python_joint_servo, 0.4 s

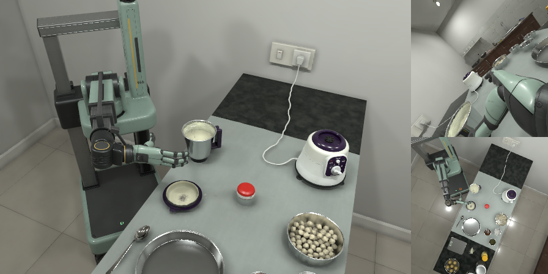R joints 7 96 64 66 82 -90 0, 569 164 162, -48 86 -17, 87 49 0, 96, tips 15 -36 106, 21 130 107, 4 130 108, -13 131 104. Torso joints 520. Camera 1446 -62 914, -72 29 -63, 36 93 2
arm.servo_j([0.128, 1.670, 0.064, 0.066, 1.438, -1.573, -0.006])
arm.gripper.move(0.096)
arm.move_thumb(0.015, -0.036, 0.106)
arm.move_index(0.021, 0.130, 0.107)
arm.move_middle(0.004, 0.130, 0.108)
arm.move_ring(-0.013, 0.131, 0.104)
torso.move(0.520)

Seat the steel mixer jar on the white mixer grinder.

arm.servo_j([0.022, 1.573, 0.070, 0.071, 1.488, -1.627, -0.067])
arm.move_ring(-0.013, 0.131, 0.105)
